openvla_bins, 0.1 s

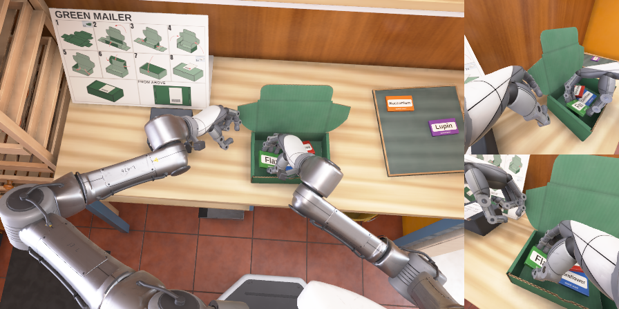R 103 9 1249, -46 30 84, -2 -94 33, 44, tips 13 17 134, 25 77 136, 6 77 135, -11 73 131. L 6 -52 1220, 54 44 71, -43 88 -22, 11, tips 17 -32 122, 18 -70 123, 7 -47 80, -11 -43 71. Base. Camera 1246, -1 -33 -94

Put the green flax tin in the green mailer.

127 130 132 128 128 128 73 128 128 128 128 128 128 128 128 128 128 128 128 124 121 128 120 130 109 28 128 128 128 128 128 128 128 128 128 128 128 128 128 128 128
